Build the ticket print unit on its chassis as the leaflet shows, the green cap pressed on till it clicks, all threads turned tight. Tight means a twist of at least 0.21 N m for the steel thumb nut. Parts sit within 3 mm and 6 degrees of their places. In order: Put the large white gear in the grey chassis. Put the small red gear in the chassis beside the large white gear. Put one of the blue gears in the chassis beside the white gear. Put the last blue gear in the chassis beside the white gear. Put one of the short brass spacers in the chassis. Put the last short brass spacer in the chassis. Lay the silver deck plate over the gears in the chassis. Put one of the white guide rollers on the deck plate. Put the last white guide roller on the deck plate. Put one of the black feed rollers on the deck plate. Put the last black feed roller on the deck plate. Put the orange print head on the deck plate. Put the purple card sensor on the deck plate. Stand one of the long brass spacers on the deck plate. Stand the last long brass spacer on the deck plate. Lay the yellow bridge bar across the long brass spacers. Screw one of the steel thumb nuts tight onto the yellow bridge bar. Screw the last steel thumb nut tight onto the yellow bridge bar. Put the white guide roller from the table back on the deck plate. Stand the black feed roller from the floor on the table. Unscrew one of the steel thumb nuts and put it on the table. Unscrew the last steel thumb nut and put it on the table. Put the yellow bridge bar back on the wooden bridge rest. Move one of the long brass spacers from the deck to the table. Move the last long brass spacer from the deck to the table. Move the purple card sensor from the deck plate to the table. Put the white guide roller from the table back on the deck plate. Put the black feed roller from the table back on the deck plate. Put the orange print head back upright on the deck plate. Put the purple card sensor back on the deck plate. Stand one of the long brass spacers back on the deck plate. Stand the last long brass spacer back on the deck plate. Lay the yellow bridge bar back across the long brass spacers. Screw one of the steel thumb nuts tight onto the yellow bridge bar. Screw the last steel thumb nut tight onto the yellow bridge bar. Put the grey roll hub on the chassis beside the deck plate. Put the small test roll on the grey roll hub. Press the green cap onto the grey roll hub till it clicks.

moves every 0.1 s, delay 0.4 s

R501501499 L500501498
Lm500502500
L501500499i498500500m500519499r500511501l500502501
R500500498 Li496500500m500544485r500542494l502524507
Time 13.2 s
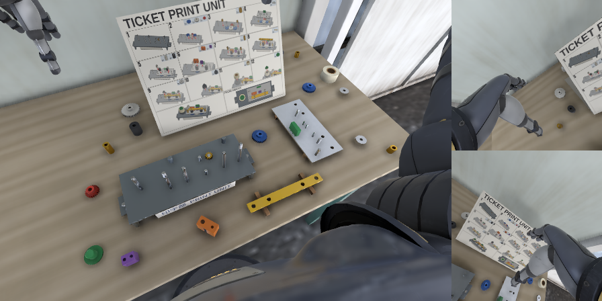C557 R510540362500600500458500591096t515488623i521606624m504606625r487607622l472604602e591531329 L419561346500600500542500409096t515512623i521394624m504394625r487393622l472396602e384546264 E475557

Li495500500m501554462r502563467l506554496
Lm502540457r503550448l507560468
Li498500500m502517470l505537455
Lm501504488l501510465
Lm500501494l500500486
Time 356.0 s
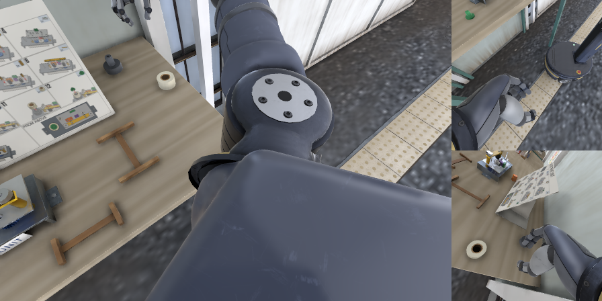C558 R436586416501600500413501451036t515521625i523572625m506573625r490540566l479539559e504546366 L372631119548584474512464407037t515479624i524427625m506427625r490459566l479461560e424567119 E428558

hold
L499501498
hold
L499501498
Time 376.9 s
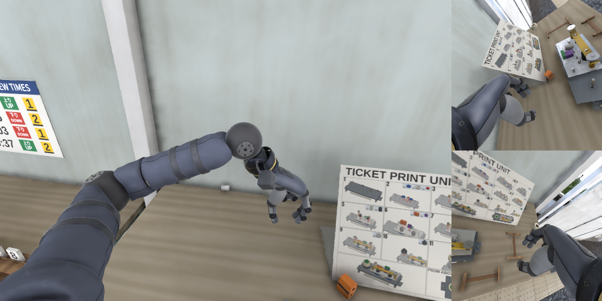C526 R624568267500600500568500573036t515521625i523572625m506573625r490540566l479539559e624546171 L535591348500600500401500488037t515479624i524427625m506427625r490459566l479461560e435571343 E538526

Lt500527500i495473499m500527461
Lt500524497i494478496m501518457
Lt500514497i495489497m501506473
Lm500501491
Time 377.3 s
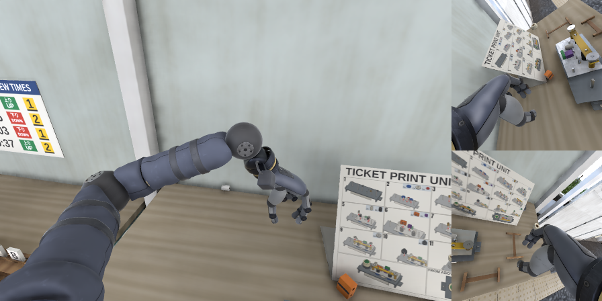C526 R624568267500600500568500573036t515521625i523572625m506573625r490540566l479539559e624546172 L535591349500600500401500488039t515481625i524424626m506430624r490459566l479461560e435571343 E538526

Lm500500497
hold
L498496501t500489501i499508501
L497489504i499511501
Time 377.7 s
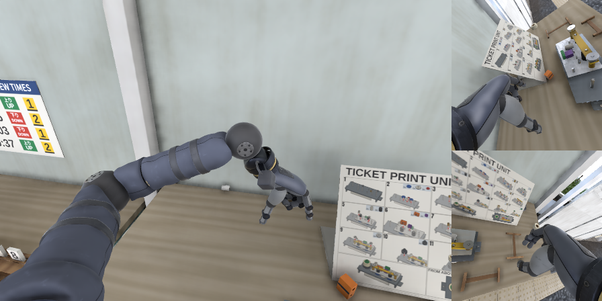C526 R624568267500600500568500573036t515521625i523572625m506573625r490540566l479539559e624546172 L535591349500600500401500488066t515508624i518397625m506457580r490459566l479461560e435571343 E538526

L492488515502501500500t500487501i500513501
L486495529504502500500t500488500i500513500
L481505540507503501500t500488500i500513500
L478513544511504501500t500488500i500512500
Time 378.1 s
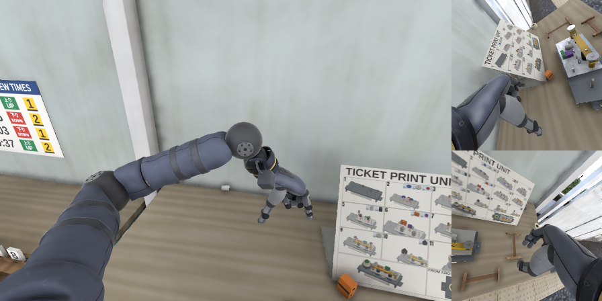C526 R624568267500600500568500573036t515521625i523572625m506573625r490540566l479539559e624546172 L535591349500600500401500488071t515511623i516395624m506457575r490459566l479461560e435570343 E538526

L478516544515505501500t500495500i500505500m500500499
L478517543516506501500t501483498i502516498m500500497r500500498l500499498
L479517543517507500500t500498500i500502500m500499500r500501500l501500500
L479518543517507500500t500499500i500503500m500500501
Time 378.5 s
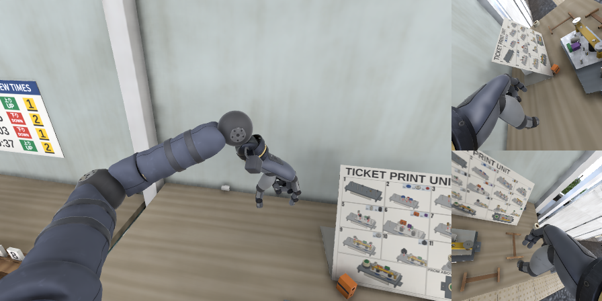C526 R624568267500600500568500573036t515521625i523572625m506573625r490540566l479539559e624546172 L530588360499600506400500491041t515492625i515415625m506457575r490459566l479461560e432569343 E538526

L478518543517506499500t500505501i499494501r500500501l500500501
L478518544517506499500t500502500e493505496
L478518544517506499500e495504497
L478518543517507498500
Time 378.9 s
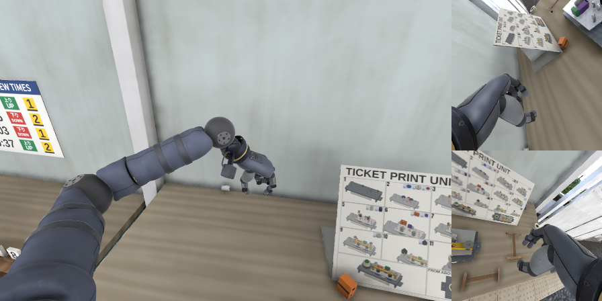C526 R624568267500600500568500573036t515521625i523572625m506573625r490540566l479539559e624546172 L521595381500596528400500500022t515479624i516429624m506456573r490460565l479461559e425571340 E538526

L478519543517507498500
L478520543517506498500
L479521542515506498500
L481524539512505498500
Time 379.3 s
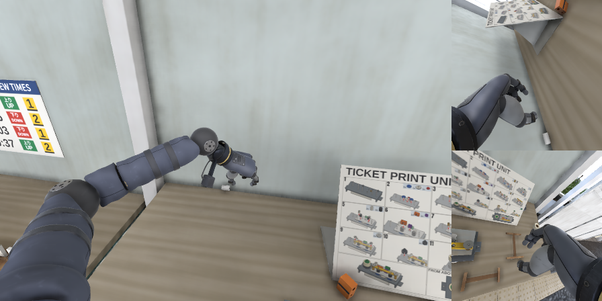C526 R624568267500600500568500573036t515521625i523572625m506573625r490540566l479539559e624546171 L513601398504588547400500508029t515483625i515423625m506457574r490460566l479461560e420572337 E538526

L484527533509503498500
L488530524506502499500
L492529515
L496524506
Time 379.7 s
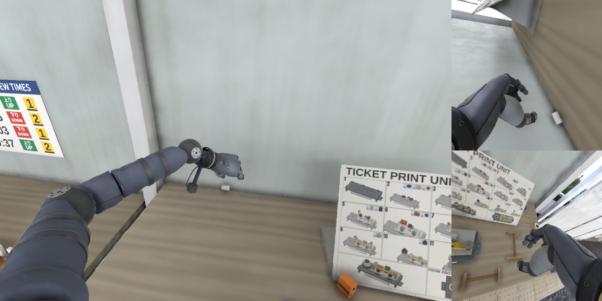C526 R624568267500600500568500573036t515521625i523572625m506573625r490540566l479539559e624546172 L504609418511574566401500517029t515484624i515423625m506457574r490460566l479461560e419576335 E538526

L498515500
L499506498
hold
hold
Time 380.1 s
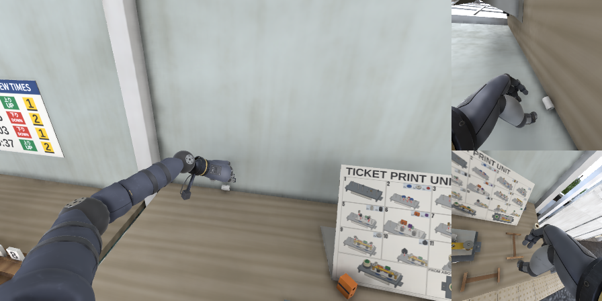C526 R624568267500600500568500573036t515521625i523572625m506573625r490540566l479539559e624546171 L498622432516566573402500522029t515484624i515423625m506457574r490460566l479461560e424584336 E538526

hold
hold
hold
L500499497
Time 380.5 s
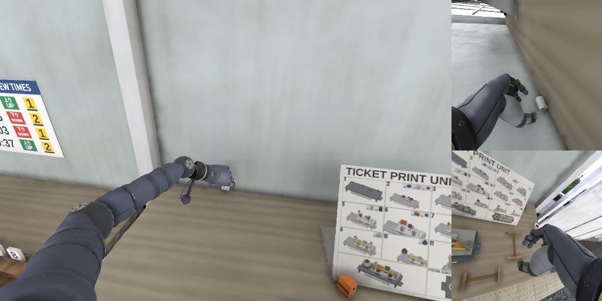C526 R624568267500600500568500573036t515521625i523572625m506573625r490540566l479539559e624546172 L498626433516566573402500522029t515484624i515423625m506457574r490460566l479461560e425586336 E538526

L501499497
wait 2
L499500498
hold
L499504500
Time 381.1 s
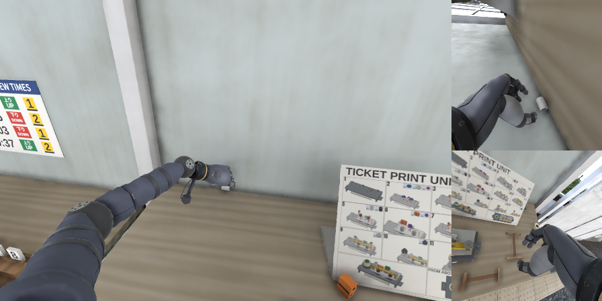C526 R624568267500600500568500573036t515521625i523572625m506573625r490540566l479539559e624546172 L498625432516566573402500522029t515484624i515423625m506457574r490460566l479461560e425586336 E538526

L499509503
L499513505
L499513507
L500513506
L500511505
L500510504
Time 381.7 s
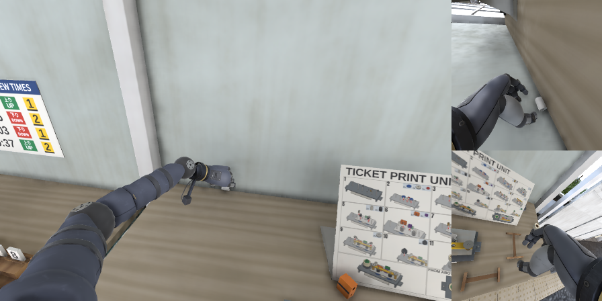C526 R624568267500600500568500573036t515521625i523572625m506573625r490540566l479539559e624546172 L498627433516566573402500522029t515484624i515423625m506457574r490460566l479461560e427587336 E538526

L500509503
L500507501
hold
hold
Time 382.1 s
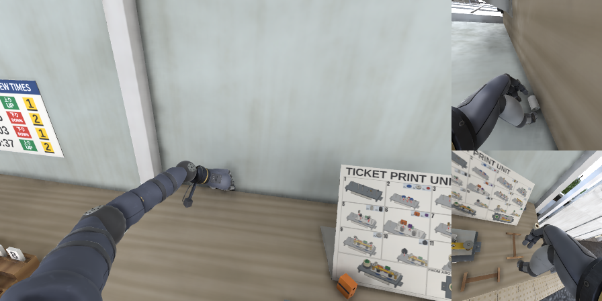C526 R624568267500600500568500573036t515521625i523572625m506573625r490540566l479539559e624546172 L498632436516566573402500522029t515484624i515423625m506457574r490460566l479461560e432589337 E538526

L499500498
Lt500498500i500501500
Lt500494500i500505500
hold
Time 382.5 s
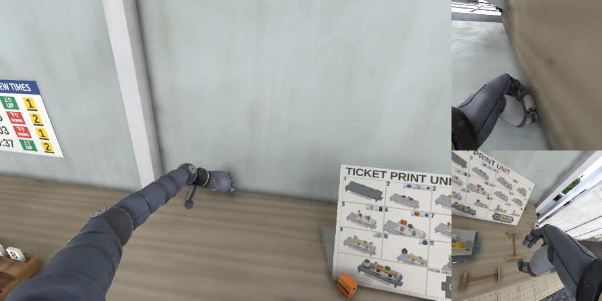C526 R624568267500600500568500573036t515521625i523572625m506573625r490540566l479539559e624546171 L499635438516566573402500522029t515484624i515423625m506457574r490460566l479461560e435591337 E538526

Lt500495500i500505500
Lt500496500i500505500
Lt500496500i500505500
Lt500496500i500505500
Lt500496500i500506500
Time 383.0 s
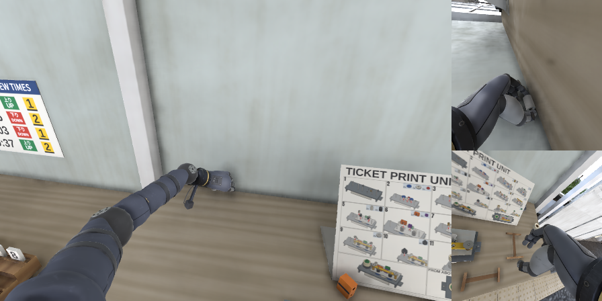C526 R624568267500600500568500573036t515521625i523572625m506573625r490540566l479539559e624546172 L499635438516566573402500522023t515479624i515426626m506457574r490460566l479461560e435591337 E538526

Lt500499500i500506500
Lt500497499i500504499
Lt500492498i501508498m500500497r500500498l500500498
Lt500489497i501509497r500500497l501500497
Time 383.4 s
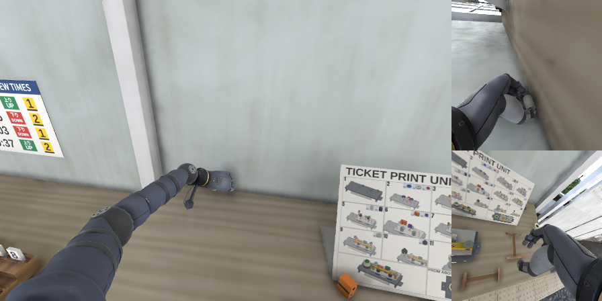C526 R624568267500600500568500573036t515521625i523572625m506573625r490540566l479539559e624546172 L499635438516566573402500522015t515475624i515432626m506457574r490460566l479461560e435591337 E538526

Lm500500497r500500497
Lt501493499i501506499m500500497r500500497l501499497
Li501506499m500500497r500500497
Lm500500497r500500497l500500498
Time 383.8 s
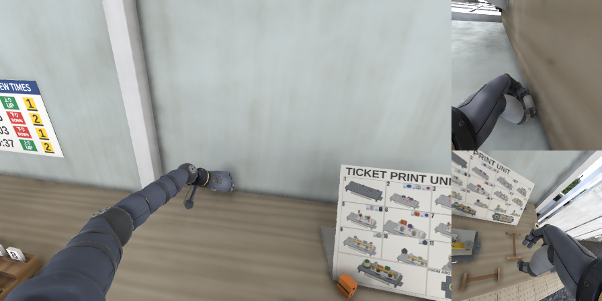C526 R624568267500600500568500573036t515521625i523572625m506573625r490540566l479539559e624546172 L499635438516566573402500522014t515474624i515434626m506457573r490460565l478461558e435591338 E538526

Li501507498m500500497l500500498
hold
L499497496m500499498r499499499l500499499
L498493491e496495500
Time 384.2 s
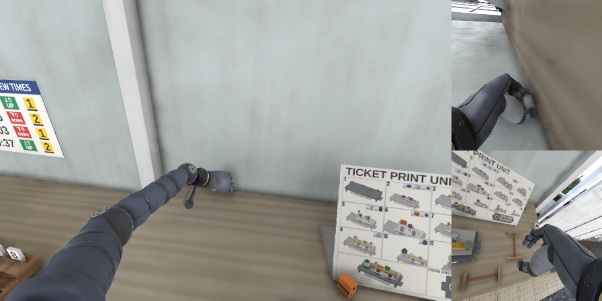C526 R624568267500600500568500573036t515521625i523572625m506573625r490540566l479539559e624546172 L499635438516566573402500522013t515473624i515434626m506456569r490460561l479460555e435591338 E538526

L497489488
L497488486r500499499
L502490483
L508494478500502499500
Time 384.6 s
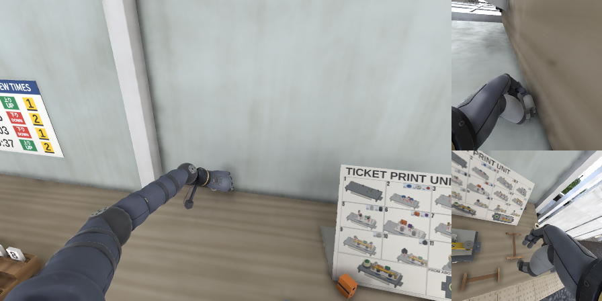C526 R624568267500600500568500573036t515521625i523572625m506573625r490540566l479539559e624546171 L499635437516566573402500522014t515474624i515434625m506456566r490459559l479459553e434591337 E538526

L514498472500505499500
L519500467500508500500
L521500464500510500500
L521500463500511500500e500501500
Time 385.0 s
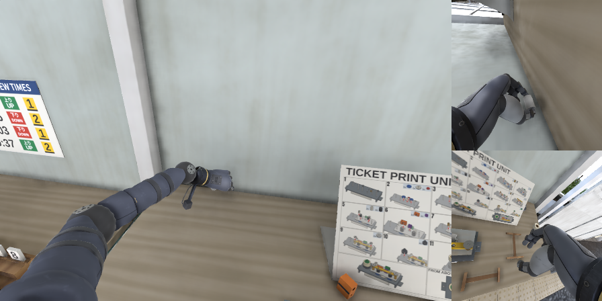C526 R624568267500600500568500573036t515521625i523572625m506573625r490540566l479539559e624546172 L499630431516566573402500522014t515474624i515434625m506455566r490459558l478459553e426587336 E538526

L521501464500511500500t501492498e502501501
L520500466500511500500
L517501471500508500500m500500499
L513500478500504500500t501493499
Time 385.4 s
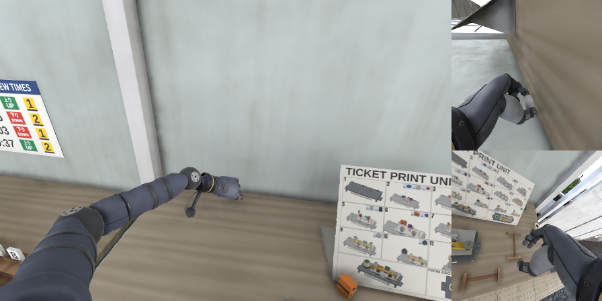C526 R624568267500600500568500573036t515521625i523572625m506573625r490540566l479539559e624546172 L508630417525566571406500534014t515474624i515434625m506455566r490458558l478459553e421587333 E538526

L507500487
L502500494
hold
hold
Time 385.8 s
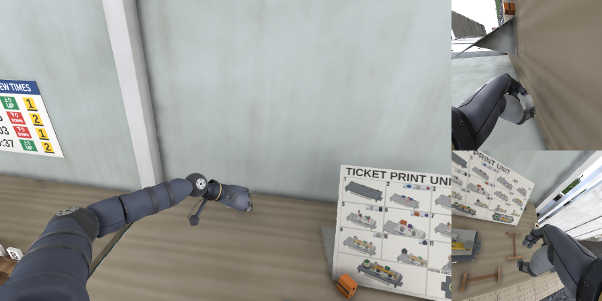C526 R624568267500600500568500573036t515521625i523572625m506573625r490540566l479539559e624546172 L516630404534566567411500546013t515473624i515434625m506455565r490458558l478459553e419586332 E538526

hold
hold
L500505499
L500509499
L499510499
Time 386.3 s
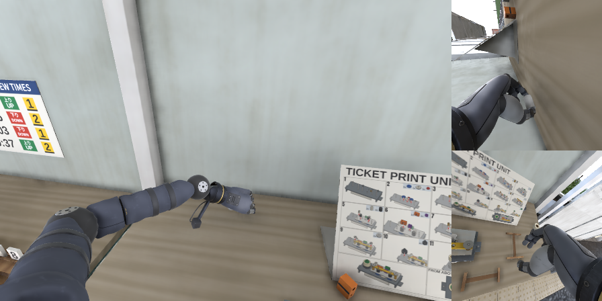C526 R624568267500600500568500573036t515521625i523572625m506573625r490540566l479539559e624546172 L518630402534566567411500546014t516473625i515434625m507455565r490458558l478459553e418586332 E538526

L499508499500500499500
L499507499
L499505499
L499503499
hold
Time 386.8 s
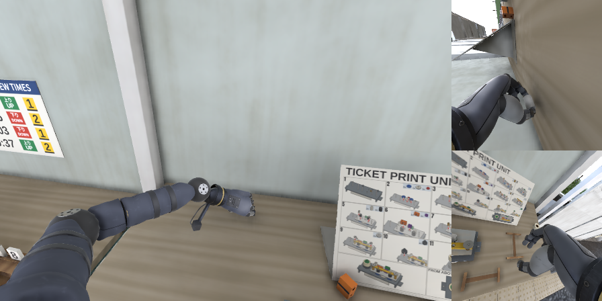C526 R624568267500600500568500573036t515521625i523572625m506573625r490540566l479539559e624546172 L518633402534566567411500546014t516473625i515434625m507455565r490458558l478459553e419588332 E538526

hold
hold
Lt500496499i500503499
Lt500501500i500501500
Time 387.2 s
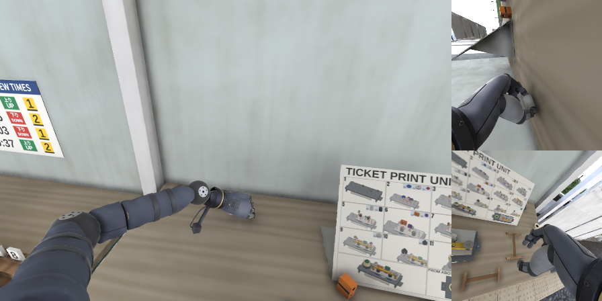C526 R624568267500600500568500573036t515521625i523572625m506573625r490540566l479539559e624546172 L518635402535566567411500546014t516473625i515434625m507455565r490458558l478459553e419589332 E538526

Lt500502500i500499500
Lt500503500i500497500
Lt500504500i500496500
Lt500507500i500492500m500500502r500500502l500500501
Lt500507500i500492500m500501505l501502503
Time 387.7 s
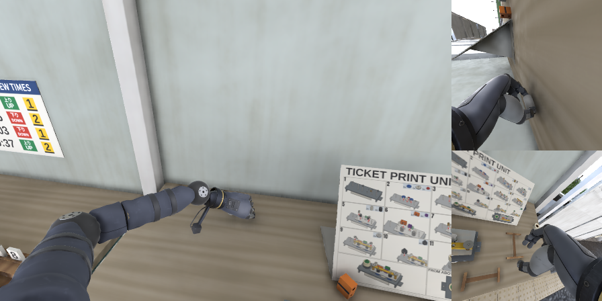C526 R624568267500600500568500573036t515521625i523572625m506573625r490540566l479539559e624546172 L518635402535566567411500546015t515474625i515434625m507455565r490458558l478459553e419589332 E538526

Lm500501507l500502503
Lr500500502l500500502
Lm500500504l500500502
Lr500500502
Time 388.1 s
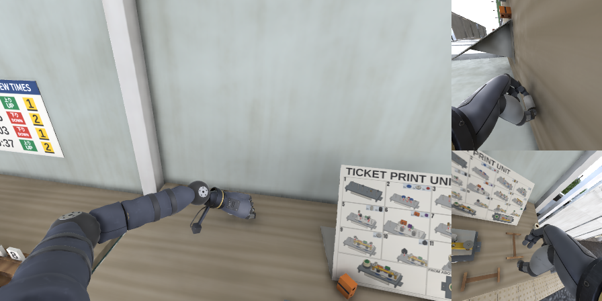C526 R624568267500600500568500573036t515521625i523572625m506573625r490540566l479539559e624546172 L518635402535566567411500546022t515479625i515429625m506455565r490459559l478459553e419589332 E538526

Lm500500502r500500502l500500502
Lr500500502
Lr500500502l501500502
hold
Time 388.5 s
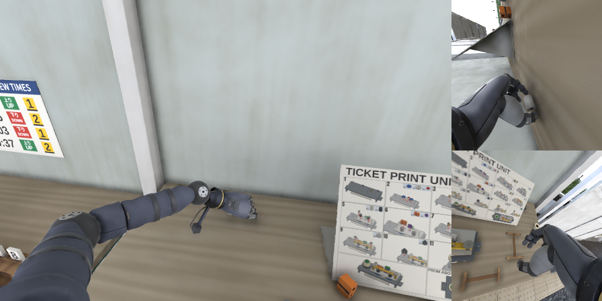C526 R624568267500600500568500573036t515521625i523572625m506573625r490540566l479539559e624546172 L518635402535566567411500546029t515483625i515423625m506457572r490459562l478460557e419589332 E538526

Lr500501501
Lr500501501
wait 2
L500492499500499500500t500497500i500502500
L500485499500497500500t500492499i500507499m500500499r500500499l500500499
L500487498500491501500t500498500i500502500m499500500r500500501l500501500
L501494497499486501500t500493499i501507499m500500499r500500499l500500499
L501497498499483500500t500501500i500499500m500500501r500500501l500500501
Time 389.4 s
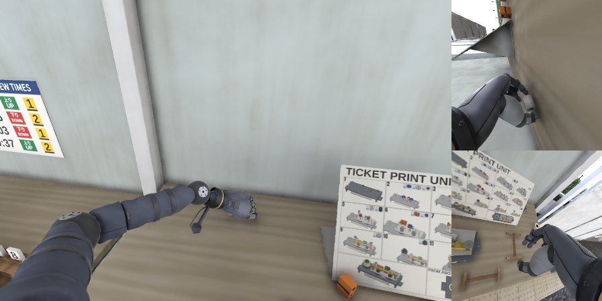C526 R624568267500600500568500573036t515521625i523572625m506573625r490540566l479539559e624546172 L518635402535566567411500546029t515484625i515423625m506457574r490460565l479461560e419589332 E538526

L502498498499482500500
L503498498499481500500
L502499498500480500500
L501499498500480500500
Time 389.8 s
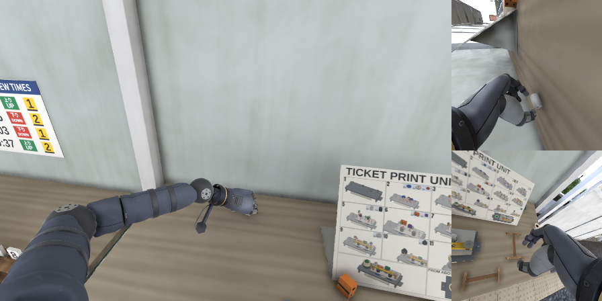C526 R624568267500600500568500573036t515521625i523572625m506573625r490540566l479539559e624546172 L518631402524567571405500532019t515477624i516429625m506457573r490460565l479461559e418585333 E538526

L501498499500480499500
L501497500500480499500
L502498500499481500500
L502498500499481500500
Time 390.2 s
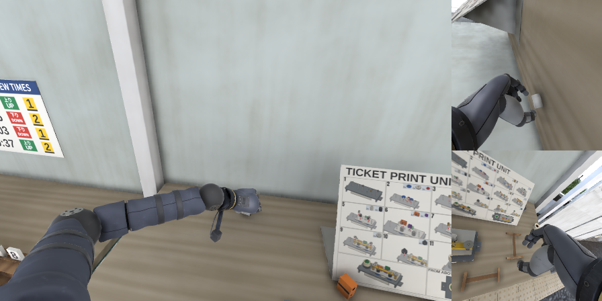C526 R624568267500600500568500573036t515521625i523572625m506573625r490540566l479539559e624546172 L518630402504567574400500505023t515479624i515427625m506457575r490460566l479461560e420587333 E538526

L502499499500481500500
L502498499500481500500
L502498500499481500500
L501498500499481500500
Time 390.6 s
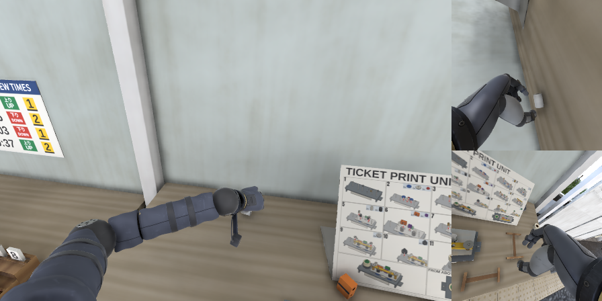C526 R624568267500600500568500573036t515521625i523572625m506573625r490540566l479539559e624546172 L518629402483569571403500477023t515479624i515426625m506457575r490460566l479461560e426595332 E538526

L501499500500481500500
L502499500500481500500
L502499500500481500500e535502504
L502498501500481500500
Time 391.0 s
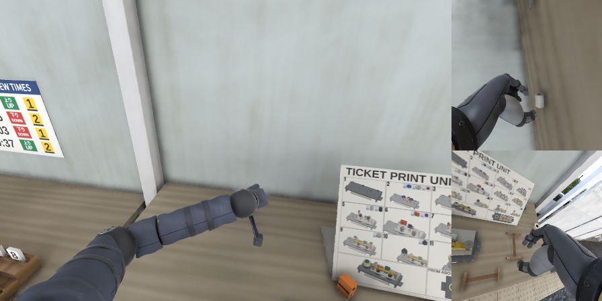C526 R624568267500600500568500573036t515521625i523572625m506573625r490540566l479539559e624546172 L518628402464569563413500450023t515479624i515426625m506457575r490460566l479461560e437601333 E538526

L501498501500481500500
L501499501499482499500
L501498501500484499500
L501499500500488500500
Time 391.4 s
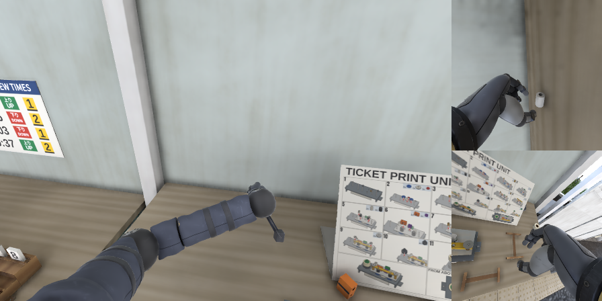C526 R624568267500600500568500573036t515521625i523572625m506573625r490540566l479539559e624546172 L519627402448570550431500428023t515479624i515426625m506457575r490460566l479461560e449603334 E538526

L502500499500492500500
L501500499500496500500
hold
hold
